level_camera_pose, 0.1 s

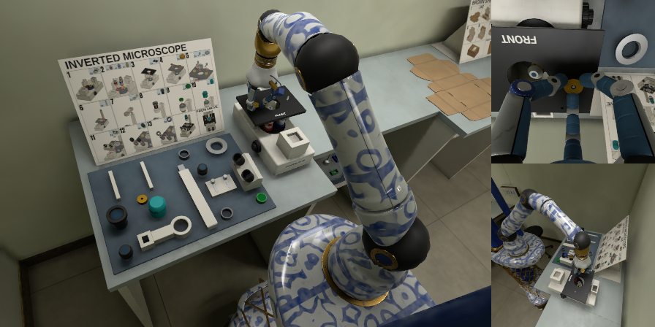R 115 605 717, 0 100 0, -100 0 1, 20, tips 0 -17 146, 15 9 146, -16 9 147. Base. Camera 754, 11 78 62, 99 -14 0
R529651429500600500400500501020t500500500i500500500m500500500 B500500500

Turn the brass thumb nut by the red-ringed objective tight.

R528651429500600500400500506005t500514493i482489489m520489488
